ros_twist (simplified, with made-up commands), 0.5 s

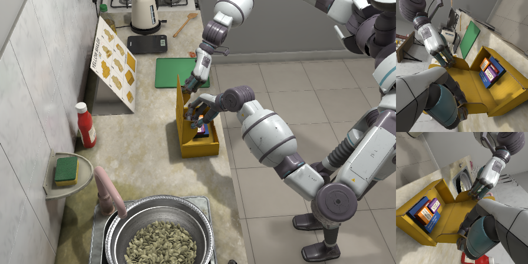R 768 -131 1084, 63 -2 -78, 4 100 1, 1, tips 22 49 150, 29 68 152, 6 73 153. L 753 76 1083, 61 13 -78, -21 98 0, 2, tips 22 -46 151, 30 -65 152, 6 -70 152. Base. Camera 842 1146 2112, -7 -70 -71, -100 9 1

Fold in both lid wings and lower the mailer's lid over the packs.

right_twist: {linear: {x: -0.037, y: 0.001, z: -0.033}, angular: {x: 0.02, y: -0.34, z: 0.00}}
right_gripper: {position: 0.000}
right_thumb: {thumb_x: 0.000, thumb_y: 0.003, thumb_z: 0.000}
right_index: {index_x: 0.000, index_y: -0.008, index_z: -0.001}
right_middle: {middle_x: 0.000, middle_y: -0.006, middle_z: 0.000}
left_twist: {linear: {x: -0.035, y: -0.007, z: -0.033}, angular: {x: 0.03, y: -0.37, z: 0.00}}
left_gripper: {position: 0.000}
left_thumb: {thumb_x: -0.001, thumb_y: -0.007, thumb_z: -0.001}
left_index: {index_x: -0.001, index_y: 0.008, index_z: -0.001}
left_middle: {middle_x: 0.000, middle_y: 0.005, middle_z: 0.001}
cmd_vel: {linear: {x: 0.000, y: 0.000}, angular: {z: 0.000}}
